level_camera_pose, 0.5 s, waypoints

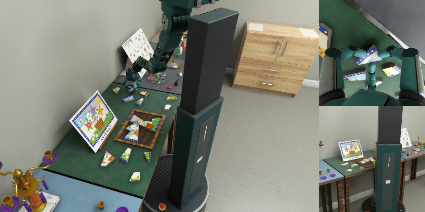R -176 935 1392, 0 100 0, 98 0 -20, 32, tips 0 -24 136, 21 12 136, -21 12 136. Base. Camera 952, 1 62 79, 100 -2 0
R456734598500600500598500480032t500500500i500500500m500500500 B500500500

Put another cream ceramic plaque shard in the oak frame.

R456726598500600500598500480017t500508495i491495494m511493493
